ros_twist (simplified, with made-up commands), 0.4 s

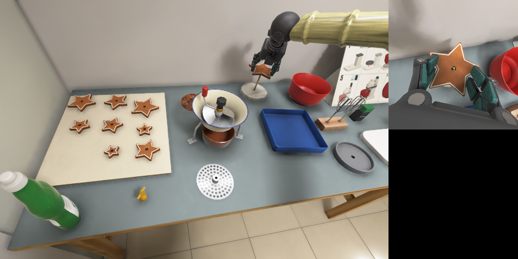R 803 -594 155, 35 -35 -87, -71 -71 0, 73. Base. Camera 314 38 555, 55 -35 -76, -45 -89 8

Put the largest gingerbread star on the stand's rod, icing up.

twist: {linear: {x: 0.000, y: -0.001, z: -0.152}, angular: {x: 0.00, y: 0.00, z: 0.00}}
gripper: {position: 0.071}
cmd_vel: {linear: {x: 0.000, y: 0.000}, angular: {z: 0.000}}
